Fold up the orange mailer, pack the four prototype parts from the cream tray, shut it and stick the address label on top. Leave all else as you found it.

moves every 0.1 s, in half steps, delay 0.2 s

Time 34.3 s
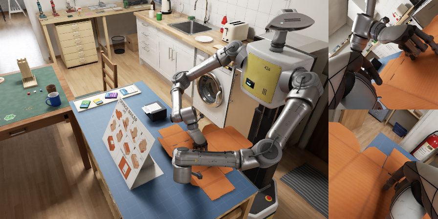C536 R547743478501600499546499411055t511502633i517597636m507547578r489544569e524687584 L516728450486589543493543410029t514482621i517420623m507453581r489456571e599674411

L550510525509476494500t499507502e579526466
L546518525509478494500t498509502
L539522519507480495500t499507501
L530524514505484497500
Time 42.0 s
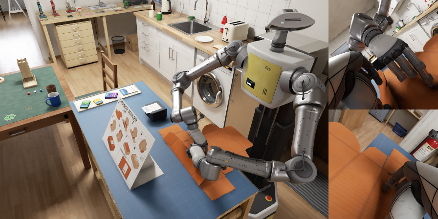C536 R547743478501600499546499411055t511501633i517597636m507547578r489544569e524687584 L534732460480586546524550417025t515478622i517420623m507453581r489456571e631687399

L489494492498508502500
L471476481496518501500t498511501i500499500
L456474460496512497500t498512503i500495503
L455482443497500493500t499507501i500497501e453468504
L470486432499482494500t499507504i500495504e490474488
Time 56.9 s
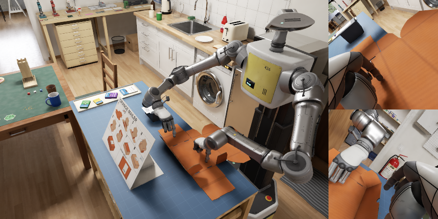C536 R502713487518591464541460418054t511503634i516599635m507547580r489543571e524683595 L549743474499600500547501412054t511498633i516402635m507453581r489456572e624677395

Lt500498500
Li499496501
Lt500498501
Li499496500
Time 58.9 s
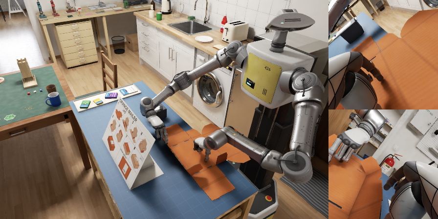C536 R496729491520588458538453420054t511503634i516599635m507547580r489543571e528691594 L548743474499600500546501411050t511495634i517403635m507453574r489455566e624677395

R552488503502502500500
R555490490504504501500 Lm500500501r500500502
R555490477504504501500e509508508 Lm500500501
R549494464502504500500
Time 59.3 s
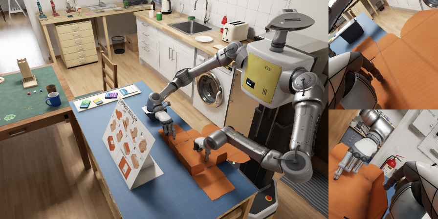C536 R507726495518589459538455419056t511501634i516599635m507547580r489543571e531691605 L548743475499600500546501411051t511495633i517403635m507453577r489457568e624677395

R541496455502504500500t501503500 Lm500500501
R530498446502504500500t501503501
R519502442502504500500t501504501
R506506442504504501500
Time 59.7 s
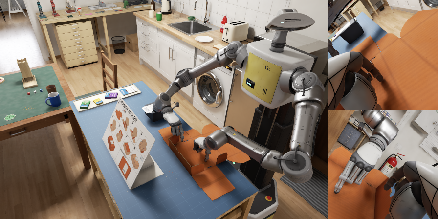C536 R517725488516591461535458417056t510501633i516599635m507547580r489543571e532693604 L548743475499600500546501411051t511495633i517403635m507453578r489456570e624677395

R494508446
R486508455502502500500
R482508464502504502500
R483508472
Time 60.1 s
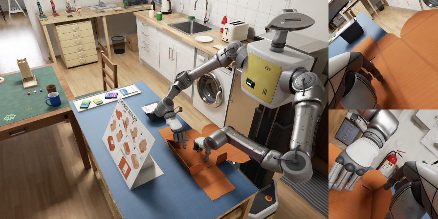C536 R519726476515592463533460415054t511503634i516599635m507547580r489543571e529692594 L549743474499600500546501411051t511495633i517403635m507453578r489456570e624677395

R489502484500502500500
R518478503
R545454520
R526434523
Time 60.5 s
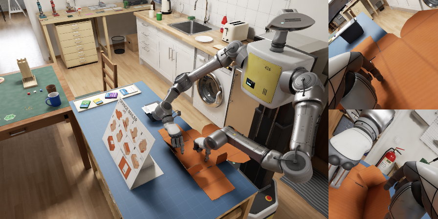C536 R515727470514592463532461414053t511504634i516599635m507547580r489543571e528692588 L549743474499600500546501411050t511495633i517403635m507453578r489456570e624677395

R488430512t500499499
R448460493498496500500
R421498474496494497500
R413520466496494497500t500499500
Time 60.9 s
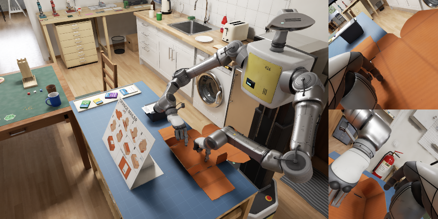C536 R519714474513592463532461414052t511504634i516599635m507547580r489543571e525686594 L549743474499600500546501411050t511495633i517403635m507453578r489456570e624677395

R420532469496496499500
R452556483498498500500
R488576498
R526556515
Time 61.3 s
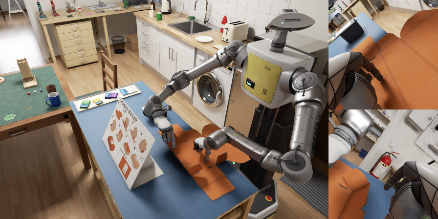C536 R502717468517591461535457416054t511503634i516599635m507547580r489543571e523685580 L549743474499600500546501411050t511495633i517403635m507453578r489456570e624677395

R552520528e520530546
R555496532
R546488527
R526492513
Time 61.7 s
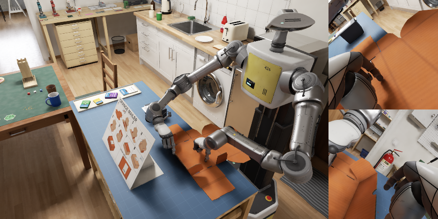C536 R506727470517591461535458416054t511503634i516599635m507547580r489543571e528692582 L549743474499600500546501411050t511495633i517403635m507453578r489456570e624677395

R509498504
hold
hold
R494462511
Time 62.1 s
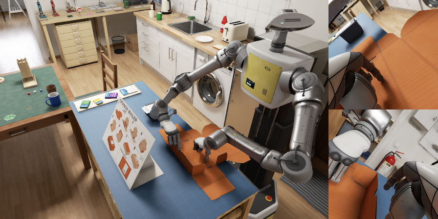C536 R512726474516591461535458417055t511502633i516599635m507547580r489543571e529692589 L549743474499600500546501411050t511495633i517403635m507453578r489456570e624677395

R489430528502502498500t501503500i500497500 L503522494
R503448553507504497500t501506499i500493498 L499492492
R525488574511502496500t502509496i500490495 L490462486
R540508582513502494500t502510492i500490491 L470462476500498500500i500501500m500500502r500500502
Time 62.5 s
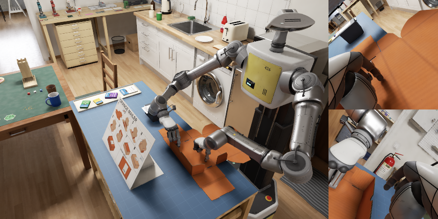C536 R511718477517591461535458416054t511503634i516598635m507547580r489543571e526688592 L549743474499600500546500411050t511494633i517402635m507453578r489456570e624677395

R546512585515502495500t503510490i500490491 L459490466t500502500i500499500
R537512568511500496500t502507493i500496495 L472510477
R518508534507500497500t501503496i500496497
Ri500498499 L500502498
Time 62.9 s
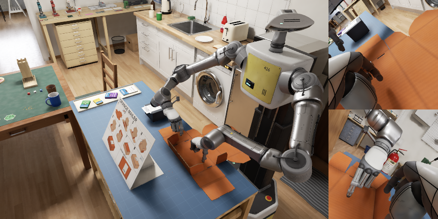C536 R518718494518594470532465412034t514516626i517584626m507547580r489543571e528684609 L543738469500600500547500412052t511496634i516402635m507453580r489456571e621672394

hold
Rt500502500
Rt499500502i500498500
R513504519502500498500t500499501i500499500 L502506500
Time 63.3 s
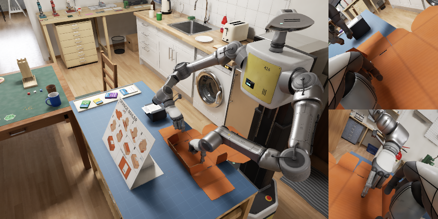C536 R520719498519594472531467411029t514518622i517581624m507547580r489543571e529683613 L541739468500600500547500412054t511497634i516401635m507453580r489456572e621672394

R544522569511496496500t500501500 L504532499
R568540606517490495500t501506498i501495498m500500498r500501498 L505548497
R567546600517486495500t501511497i502490497m500500496r500500497 L504530499
R553548577515482495500t500501500i500502501m500500501r500500501
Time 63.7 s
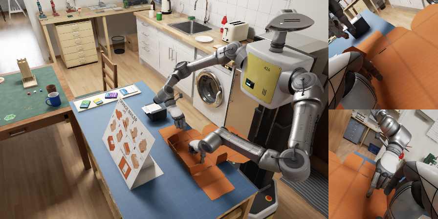C536 R524721505521595476532470410028t514519623i517579624m507547580r489543571e531682618 L541742467500600500547500412054t511497634i516401635m507453580r489456572e621673395

R546550561513480494500i499506502m500500502r500500502 Lt500498501
R541546552511482496500t499495501
R523524529
R507506507502496498500
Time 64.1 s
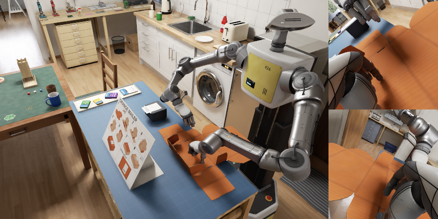C536 R537732524526596489542479412023t515523622i517578623m507547580r489543571e537681629 L541743468499600500547501412055t511498633i516401635m507453580r489456572e621674395

Li500500501
Lt500498500
Lt500497500
hold
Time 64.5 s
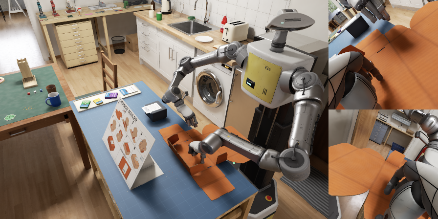C536 R540735528527596493546480413026t515521622i517580624m507547580r489544572e538681631 L541743468499600500547500412055t511498634i516401635m507453580r489456572e621674395

Li500501500
R500498498
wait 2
R502516498
R505534497 Lt500496501
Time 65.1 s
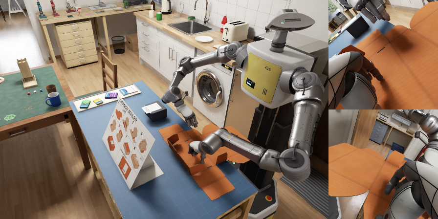C536 R540735528527596493546481413026t515521622i517580624m507547580r489544572e537681631 L541743468499600500547501412055t511498633i516401635m507453580r489456572e621674395

R505540495500502500500
R505538497
R505530497
R503520494 Li500501501
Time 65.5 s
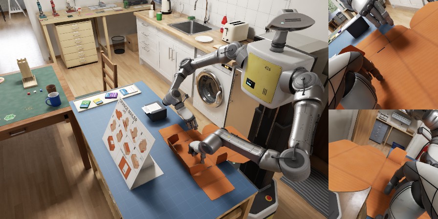C536 R541741527527596493546480413026t515521622i517580624m507547580r489544572e539684630 L541743468499600500547501412055t511498634i516401635m507453580r489456572e621674395

R504510491
R506504487
R506502487
R506502487t500500501 Lt501496501
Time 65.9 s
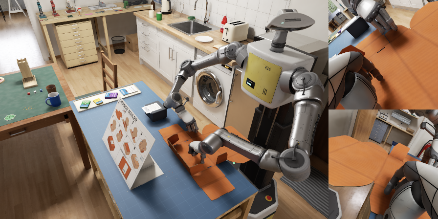C536 R542745527527596493545481413026t515521621i517580624m507547580r489544572e540686629 L541743468499600500547501412054t511498634i516401636m507453580r489456572e621674395

hold
Rt501503501
Rt501505501 Lt501495500
Li501501499
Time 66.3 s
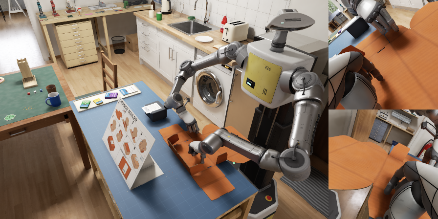C536 R543745525527596493545481413030t514518622i517580624m507547580r489544572e539687627 L541743468499600500547501412054t511498634i516401636m507453580r489456572e621674395

Rt501506501
R503498494t501507501
R503492494t501507501 Lt501494501
R501484496491500494500t501508501
R501478496481500491500t502509500
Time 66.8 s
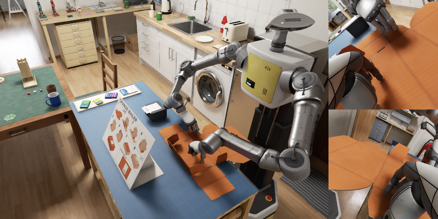C536 R543744525527596493545481413030t514518623i517580624m507547580r489544572e539686627 L541743468499600500547500412055t511498633i516401635m507453580r489456572e621674395

R503474496475500489500t502510499 Li500502501
R503472494472500487500t502510498 Lt501493501
R503472492470500484500t502511497
R506476491472500487500t502513497
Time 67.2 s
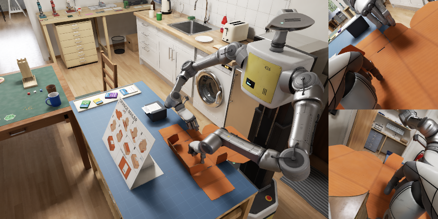C536 R543739525533592480543467416031t514517624i517580624m507547580r489544572e543688630 L541743468499600500547500412055t511498634i516401635m507453580r489456572e621674395

R506486489481500491500t503514497 Li500501501
R504496491
hold
Lt501492501
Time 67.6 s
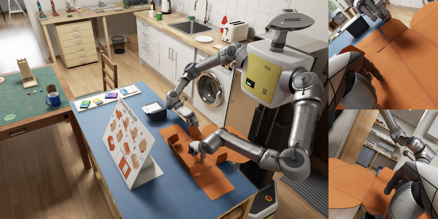C536 R543735524539585466540451423025t515522621i517580624m507547580r489544572e548693632 L541743468499600500547500412055t511498634i516401635m507453580r489456572e621674395

Rt501506501
Rt501504502 Li500502501
R506502491t500503502
R508492487 Lt501492500
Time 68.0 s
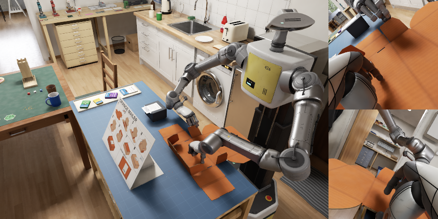C536 R543734524539585466540451423022t516525620i517580624m507547580r489544572e548693632 L541743468499600500547501412054t511498634i516401636m507453580r489456572e621674395

R512482480500500502500t500503502e497504493
R515480474t500503502
R518482469500500502500t500502502
R521486463502500502500t500501502 Lt501492501i500502500
